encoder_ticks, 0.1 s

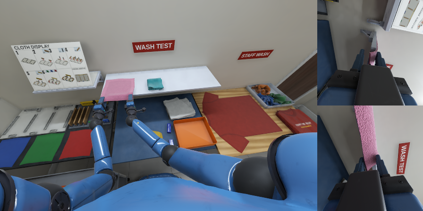R joints -42 26 65 -79 -37 -10, 682 147 1146, 99 9 -10, 10 2 100, 35. L joints 19 7 93 48 -23 43, 677 356 1147, 99 4 -10, 10 1 100, 35. Torso joints 842. Base. Head -6 52. Camera 103 -9 1761, 61 -6 -79, -11 -99 0
1571,2349,2784,1150,1625,1932,35,2267,2125,3107,2595,1788,2538,35,842,0,0,2048,1979,2639

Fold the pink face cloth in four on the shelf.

1573,2351,2793,1172,1624,1910,26,2265,2127,3111,2567,1786,2564,25,842,0,0,2048,1980,2640
